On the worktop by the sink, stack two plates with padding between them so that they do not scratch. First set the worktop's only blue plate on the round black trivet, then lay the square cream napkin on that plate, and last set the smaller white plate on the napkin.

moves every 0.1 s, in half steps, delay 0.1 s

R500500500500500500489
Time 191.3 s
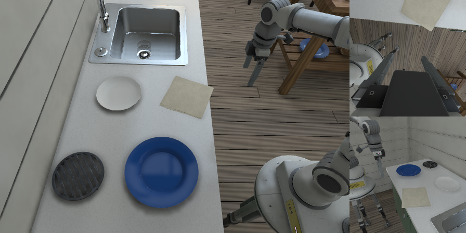C556 R574657400500600500500500600080e614574328

R485508492490502501500
R459522480477506504487
R442532474466508506500
R438532469463508506490
R438532469463508506500
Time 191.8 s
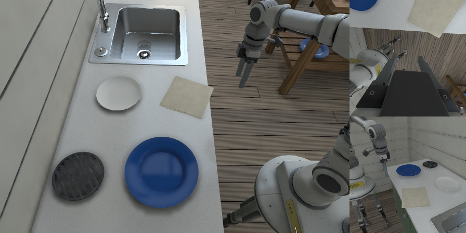C556 R565662396497598482504518598051e609576334

R438532469463508506492
R440530471463510506500
R438530472463510506494
R439530473464508508500
R441532475464508508497
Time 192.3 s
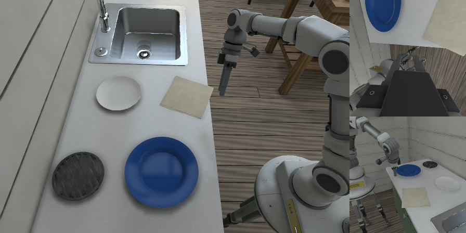C556 R549670388489587451509549586035e598585349

R442532474463508506500
R442530474461508507500
R443530478463508509500
R445530479464510508500
R446530478463510506500
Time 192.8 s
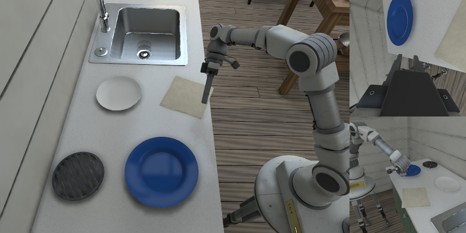C556 R534678382480565427510576564032e589598363

R446530478463508506500
R446530481464508508500
R446530481464508508500
R446538481464508508500
R449548478466508506500
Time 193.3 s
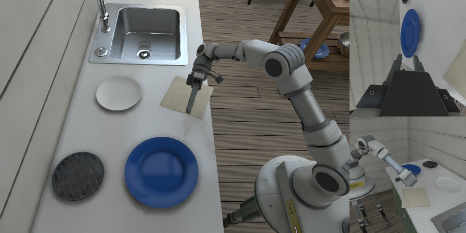C556 R521685377472539412509592538032e582616375

R459552472476506503500
R474544464
R485530468498502501500
R491514478
R496502490
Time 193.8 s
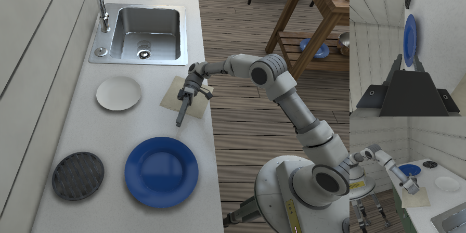C556 R511697370468522408508598521032e577629379

hold
R500500500
hold
hold
R498512491
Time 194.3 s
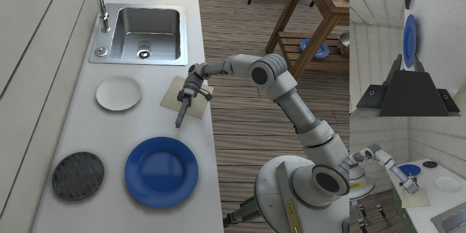C556 R511697369467522408508597521032e577628379

R496528480
R491538468
R488538465
R487528461
R487514461
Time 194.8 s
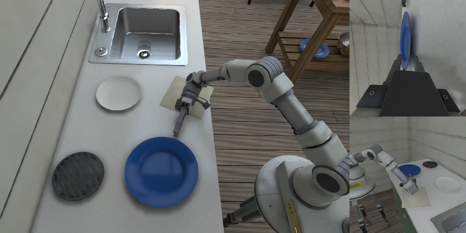C556 R509704362467522408508597521032e575631378

R486506457
R486504457
R487502461
R488500468
R491500478
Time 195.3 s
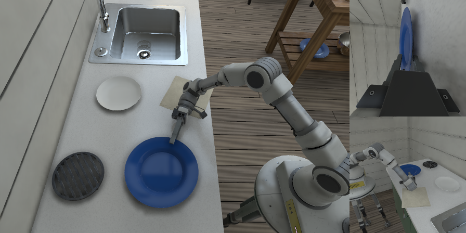C556 R505705352467522408508597521031e572629375

hold
hold
R501500502500500500468
hold
hold
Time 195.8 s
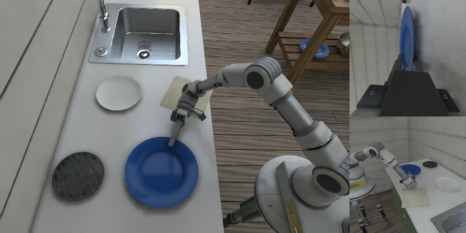C556 R505705350467523408508597521020e571628374

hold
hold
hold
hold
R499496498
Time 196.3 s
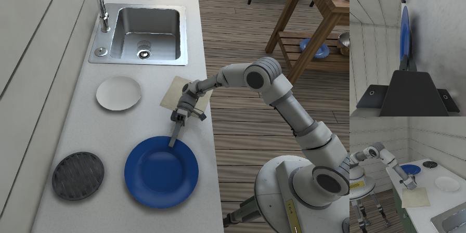C556 R505706350467523408508597521003e571628374

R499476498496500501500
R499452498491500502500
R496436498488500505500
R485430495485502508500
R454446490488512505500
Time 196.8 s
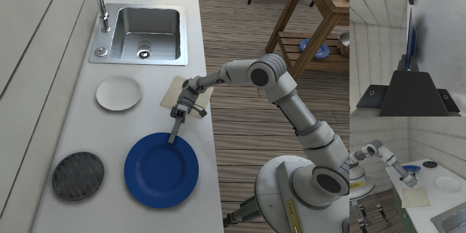C556 R504696349467518407506598517012e573624373

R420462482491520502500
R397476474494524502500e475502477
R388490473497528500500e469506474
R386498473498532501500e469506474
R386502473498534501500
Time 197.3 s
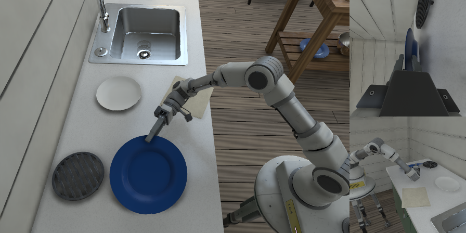C556 R484689345452514414507599512023e570622369

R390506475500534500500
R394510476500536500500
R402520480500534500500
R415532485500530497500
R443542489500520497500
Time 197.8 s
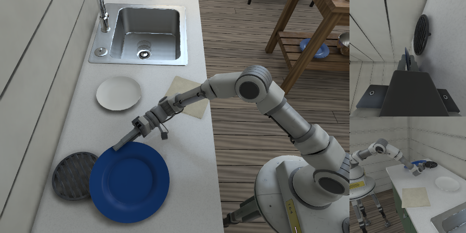C556 R453692338427513434509599510010e562626363

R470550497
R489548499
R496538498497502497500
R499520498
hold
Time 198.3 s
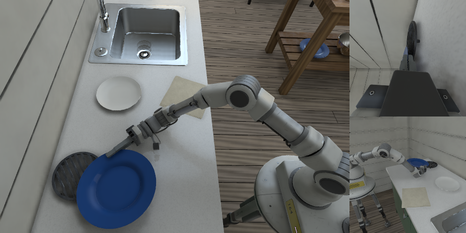C556 R447702337422514439510599510002e557635362

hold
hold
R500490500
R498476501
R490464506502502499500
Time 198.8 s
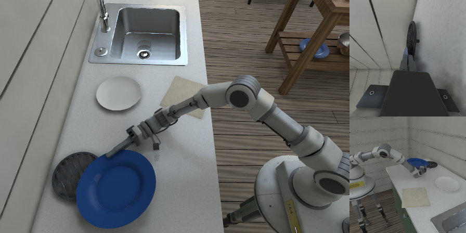C556 R447703337422514439511599509002e557635362

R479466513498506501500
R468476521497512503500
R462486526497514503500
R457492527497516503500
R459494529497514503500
